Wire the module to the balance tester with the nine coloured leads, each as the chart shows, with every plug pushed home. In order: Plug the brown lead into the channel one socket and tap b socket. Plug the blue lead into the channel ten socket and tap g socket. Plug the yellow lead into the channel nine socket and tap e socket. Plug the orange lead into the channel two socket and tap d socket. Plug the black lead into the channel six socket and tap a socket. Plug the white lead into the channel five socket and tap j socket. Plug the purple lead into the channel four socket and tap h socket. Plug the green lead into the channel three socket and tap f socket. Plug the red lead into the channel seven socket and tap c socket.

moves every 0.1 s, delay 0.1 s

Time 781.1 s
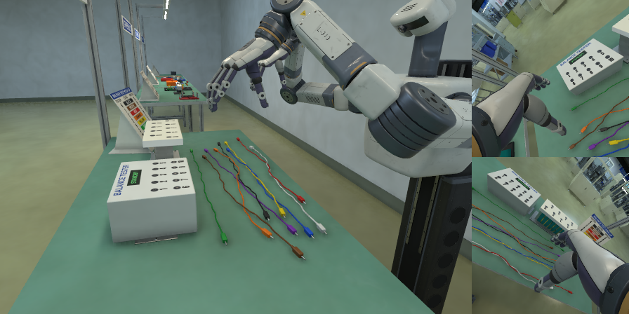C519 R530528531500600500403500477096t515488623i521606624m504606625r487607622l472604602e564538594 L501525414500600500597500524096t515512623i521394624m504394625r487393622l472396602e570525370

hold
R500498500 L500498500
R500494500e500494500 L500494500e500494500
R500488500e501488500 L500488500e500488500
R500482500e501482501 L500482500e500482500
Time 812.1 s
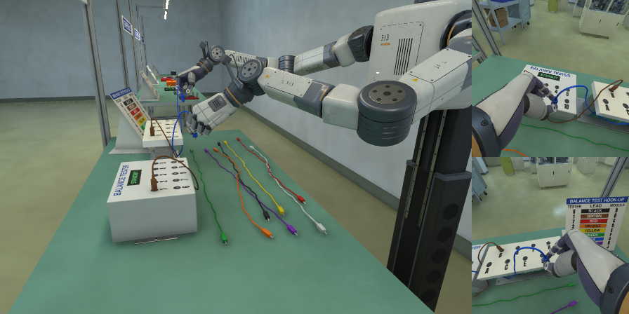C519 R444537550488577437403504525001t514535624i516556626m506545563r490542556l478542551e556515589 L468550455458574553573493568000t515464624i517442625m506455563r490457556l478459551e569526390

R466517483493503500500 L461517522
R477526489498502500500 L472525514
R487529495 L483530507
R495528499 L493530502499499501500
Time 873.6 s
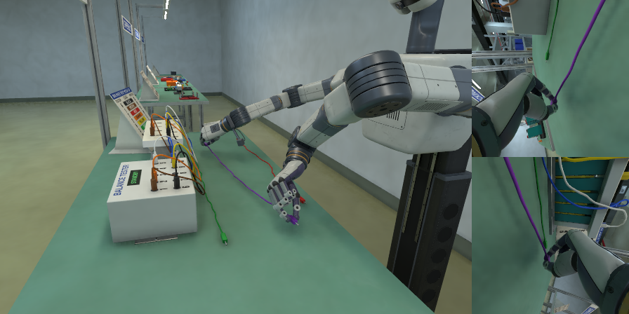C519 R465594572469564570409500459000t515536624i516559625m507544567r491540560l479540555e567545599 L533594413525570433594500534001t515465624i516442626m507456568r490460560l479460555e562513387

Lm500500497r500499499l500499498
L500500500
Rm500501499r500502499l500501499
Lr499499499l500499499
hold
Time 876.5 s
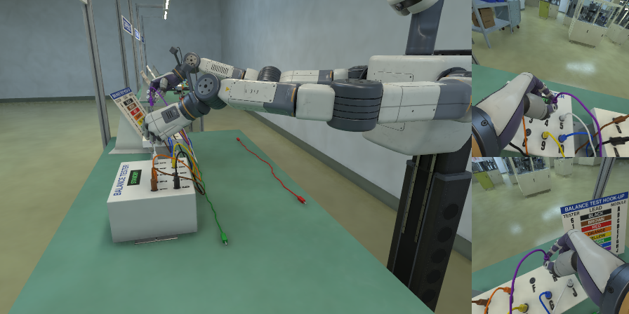C519 R416543548472574439410503545000t515537624i516558625m507545563r490543556l478541551e532526559 L442554448457569558578497562000t515464624i517442626m507455563r490457556l478459551e558523399

R500525501t501505499i500494498 L501527501t503493498i500507497
R500517501i500495498m500499501l501500500 L500518500t501494498e501506501
R500511500r500500501l501500501 L500512500t500493498m500500501l501500501
R500506500 L500506500i501508498r500501501
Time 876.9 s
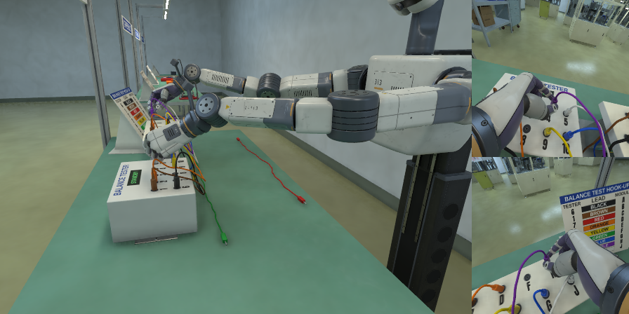C519 R416553548471574439411502545001t515535624i516558625m507545563r490543556l478541551e533532560 L442564448456569558578497562001t516464624i516442625m507455563r490457556l478459551e558529400

R500503500 L500504500
hold
hold
hold
R501502501498500499500 L501504500501500499500
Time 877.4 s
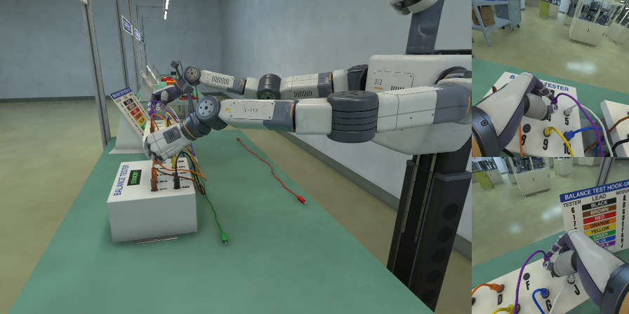C519 R416554548471574439411502545001t515536624i516559625m507545564r490543557l478541552e533533560 L442565448456569558578497562001t515465624i516442626m507455564r490458557l478459552e558529400

R501504501497500498500 L501508500502500498500
R500505501 L500508499
R499504500499500499500 L500506500501500499500
R500504500 L500504500
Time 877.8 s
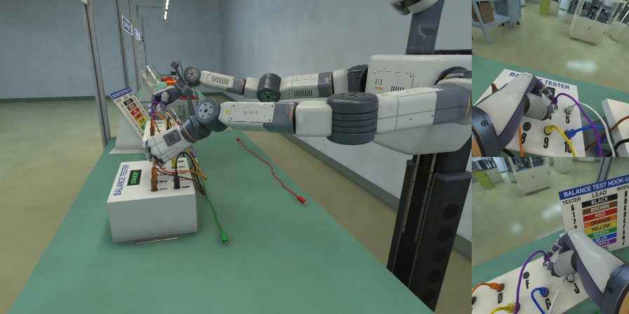C519 R416555548472573437411505545001t515536624i516559625m507545564r490543557l478541552e533533559 L442567448457569559578495562001t515465624i516442626m507455564r490458557l478459552e558530401

R500504499 L500505500
R500506500 L500506500
R499507500 L500508500t501491497i501509497
Lt501489497i501511496r500499499
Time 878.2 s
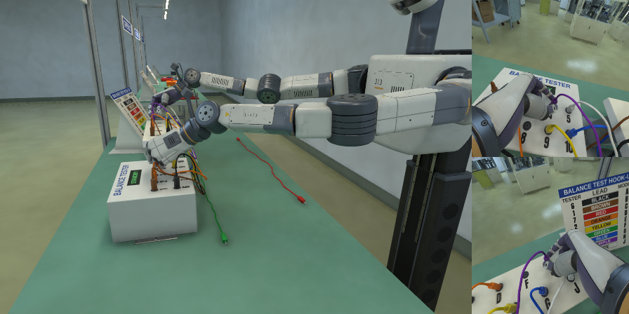C519 R416557548472572437411505545001t515535624i516558625m507545564r490543557l478541552e533533559 L442569448458569559578495562001t515465624i516442626m507455564r490458557l478459552e558531401

Rt501509497i501494498 Lt501488496i501512496m500500499l500500499
R499504499t501510497i501492498 Lt502486496i502514495
Rt502512496i502491497r499500499 Lt502485495i503515495r500500499
Rt502513496i502489497l500500499 Lt502484494i503516494
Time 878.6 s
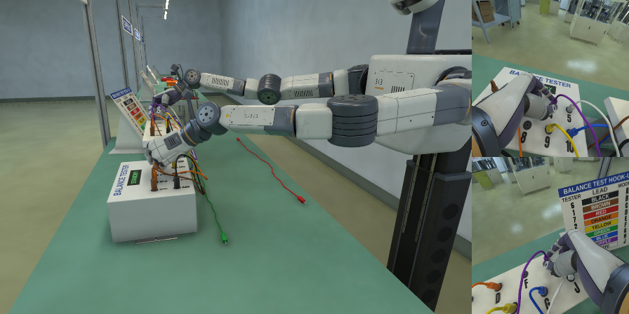C519 R416557548472572437411505545001t516536624i516558625m507545564r490543557l478541552e533534559 L442569448457569559578495562001t515464624i516443625m507455563r490457557l478459551e558532401

Rt502514495i502487495m500500499 L499504500
Rt501515495
R499506500t502521492i503480492 L499506500t503478491i503522490
R499510500t503526489i505476489 L499510500t503473488i504527487
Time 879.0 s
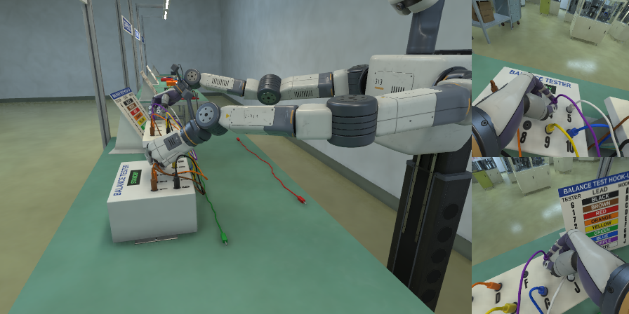C519 R417557548472572437411505545000t516537624i516558625m507545563r489543556l478541551e533534559 L442570448457569559578495562000t515464624i517443625m507455563r490457556l478459551e558532401

R499513499t503526488i505475489 L499513500
R499514499t502526488i505474488 L499515500t503473488
R499516499 L499517500
R498518499 L498520501
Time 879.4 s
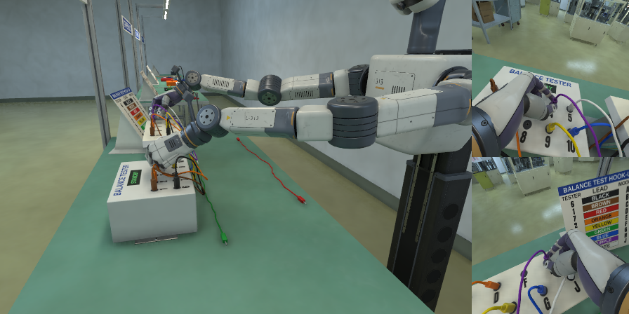C519 R417559548471572437411504545000t516538624i516558625m507545563r489543556l478541551e533535559 L442571448457568559578496562000t515463624i517443625m507455563r490457556l478459551e558533401

R498519500 L498521501
R497518500 L498520501
R498517500
hold
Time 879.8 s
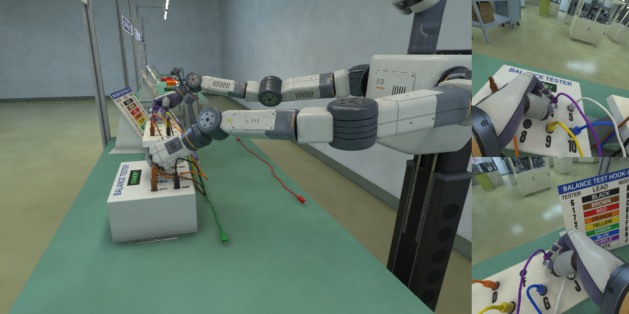C519 R417560548471571436411503545000t517538624i516558625m507545563r489543556l478541551e533536559 L442572448456568559578496562000t516463624i517443626m507455563r490457556l478459551e558534402

hold
R498510500 L498511501
R498504499 L498505501t502474489
R497501499t501517493i503481492m499500502r500500502l500499501 L498502500t501481493i502520491m499501502r500501502l500501501
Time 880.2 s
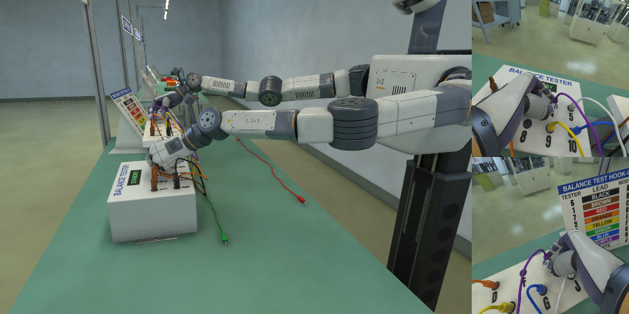C519 R417560548471572437411504545000t517538624i516559625m507545563r489543556l478541551e533536559 L442572448457568559578496562000t516463624i517443626m507455563r490457556l478459551e558534402

R499498501t499503498i500495498m499499507r500499504l501498505 L500499499t500496498i500505497m499501506r500501504l501502506
R503489505501499499500t499493500i499505500r501498508l501497506 L504492495500500499500t500506501i499494500m500502508r500503507l501502505e502490489
R508479511504499500500t499491501i498507501m500499509l501499507 L510482489498500499500t501508501i499492500m500500509r500502508
R517470516512496500500t500491501i499507501 L520473482491502496500t501509501i499493500r500501507l500500502
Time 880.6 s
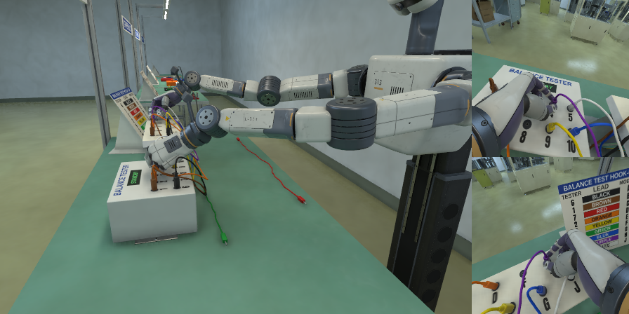C519 R417559549473573437411505544001t515535624i516560625m506543568r490541560l478539555e534535559 L442571448458569559578495562001t514464624i516441625m506457568r490459560l479461555e558532400

R525473517521492499500t500495501i499504501m500500504r500500502e512494528 L529472479484505492500t500505500i499496500m500500502r500499505l500500502
R529481515525490498500t500499500i500501500r500500502l500500501e514496530 L534479480478506490500t500501500i500499500m500500501r500500503
R531492515527490498500t500501500i500499500 L536488481476507489500i500501500m500500501r500500501l500500502
R533502514527490497500 L536496483475507488500r500500499
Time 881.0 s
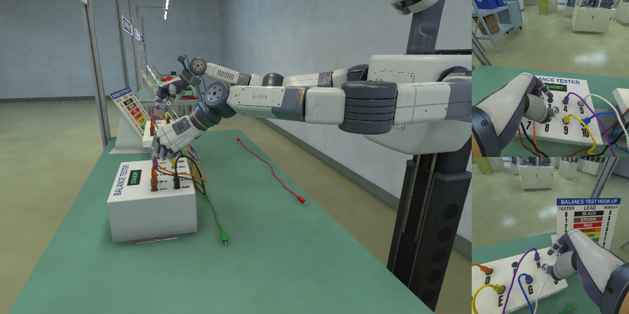C519 R425549556478586455407496537012t515528625i515566626m506543574r490541565l479539559e538533570 L453562440467583545581500559012t515472624i515434625m507457573r490460567l478461558e561521390

R533507513527490498500 L537501482475507487500l500500502
R533513510527490498500 L538505482475507488500
R531518509527490498500 L537509482475506488500e505481495
R526523508526490497500 L534513481475506488500
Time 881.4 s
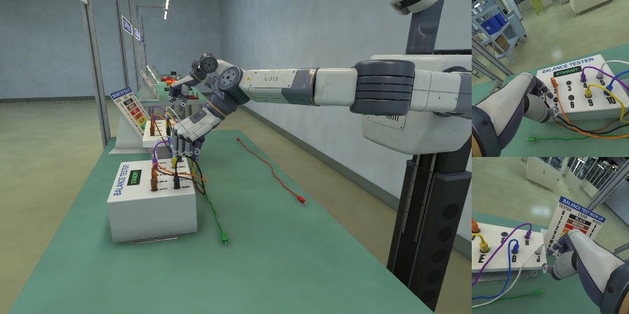C519 R439552562484598488403487520011t515528625i515565626m506543574r490541566l478539559e546536582 L469562432484597516586505551011t515471625i515435625m506456574r490460566l478461560e564513384

R523528508526490497500 L532516480474506488500l501500500
R518532507526490497500 L529519478474507488500
R514535506527490498500 L527521476475507488500
R509537505527490498500 L523524475475506488500e498498505
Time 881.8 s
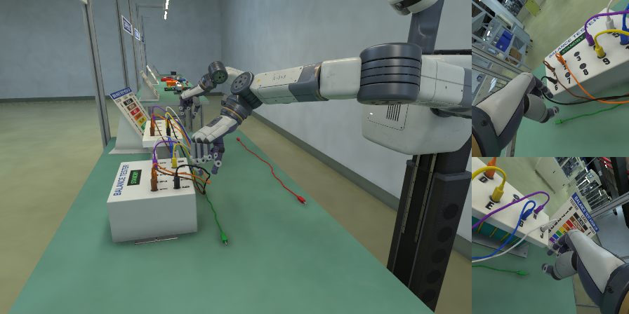C519 R449562567486596524401486501011t515528625i515565626m506543574r490541566l478539559e553539589 L482568422500598482591508541011t515471625i515435625m506456574r490460566l479461560e565508384

R505539504527490498500 L518528475475505488500e495501510
R501541503527490498500 L512533476475506488500e492508514
R498542502526490498500 L507536478477506489500e491520513
R496540500523491498500 L503535484481505491500e491527513
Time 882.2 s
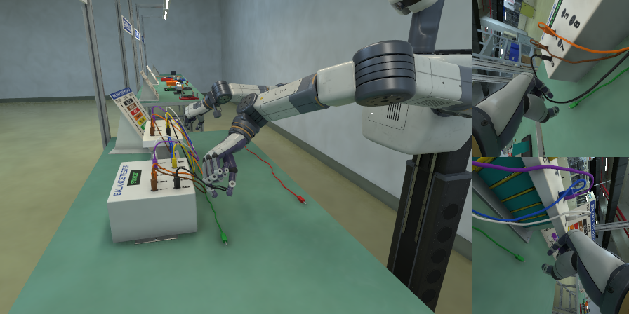C519 R451577570483581556402491483011t515528625i515565626m506543574r490541566l478539559e555543590 L491579411513585449595504531011t515471625i515435625m506456574r490460566l479461560e563509387

R495534499520493499500 L500532489485503493500e493531511
R496526499513496499500 L498524494491502496500e495527508
R497516499505498500500 L498517497i500501500e498519502
R499509499 L499511498m499501499
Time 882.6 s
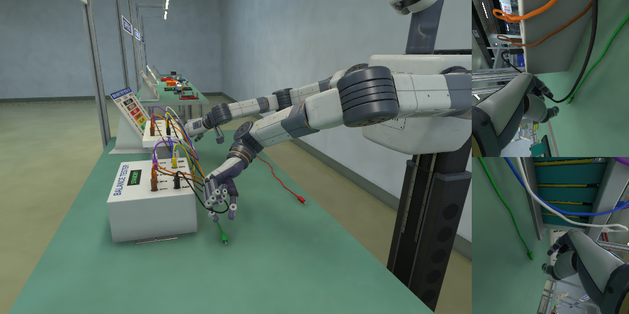C519 R449591571478563574404500472011t515528625i515565626m506543574r490541566l478539559e553548586 L491590405517570431597500525011t515471625i515435625m506456575r490460566l479461560e560520391

R500505500500500500500 L501507498i500502500
L501504498
hold
hold
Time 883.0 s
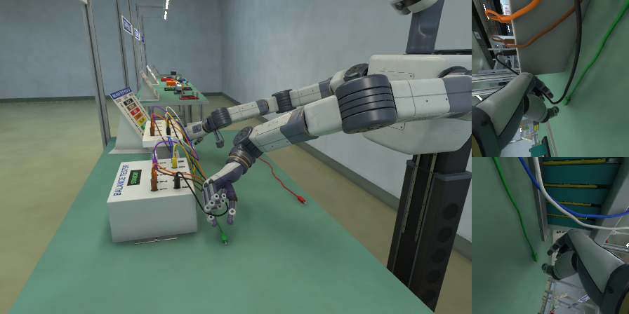C519 R449593571478563575404500471011t515528625i515565626m506543574r490541566l478539559e553549585 L490592405517570430597501524011t515471625i515435626m506456575r490460566l479461560e560523392

Li499502500
hold
Lm500501499
hold
R499500499 Li500502499
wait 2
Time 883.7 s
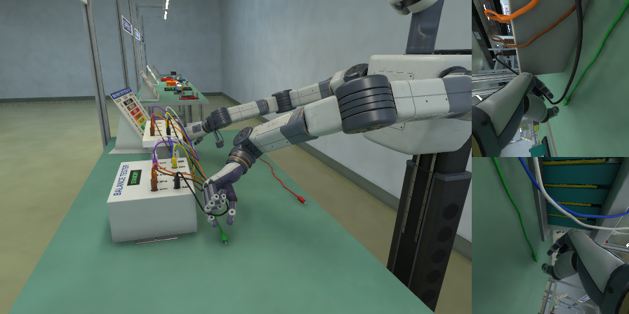C519 R449593571478563575404500471011t515528625i515565626m506543574r490541566l478539559e553549585 L490592405517570430597501524010t515471625i515436626m506457574r490460566l479461560e560523391

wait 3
L500498501502499500500m500500499
L500493503504499500500i499500500
L500486505507500501500
R500499499 L499480507511500502500t500504500i499495500
